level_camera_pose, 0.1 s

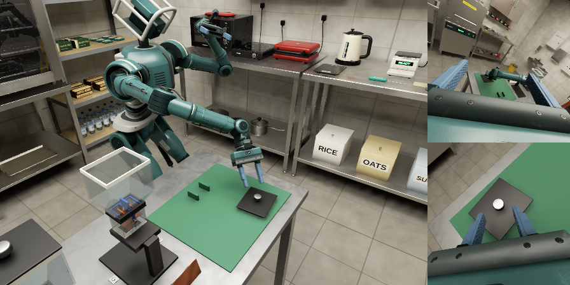R 133 659 829, 22 74 -64, -94 -1 -34, 52. L 17 241 1388, 39 7 -92, -87 -30 -39, 110. Base. Camera 738, -1 51 86, 100 2 0
R533665457522574436406499466052 L504560597539507408413470461110 B500500500

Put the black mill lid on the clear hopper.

R535670452522574436406499466038
